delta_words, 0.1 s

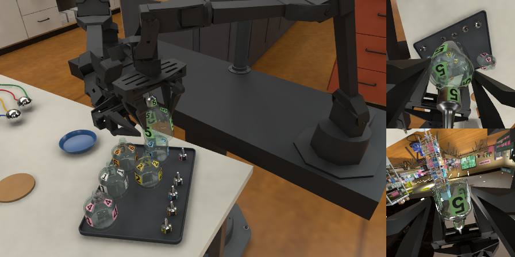R -95 384 546, 73 2 -68, 68 0 74, 66. L -77 356 530, -1 100 2, -69 0 -72, 64. Camera 564, 0 59 81, 100 0 0

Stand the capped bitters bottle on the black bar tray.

R left 26 up 7 away 25 tipaway 0 L right 0 close 6
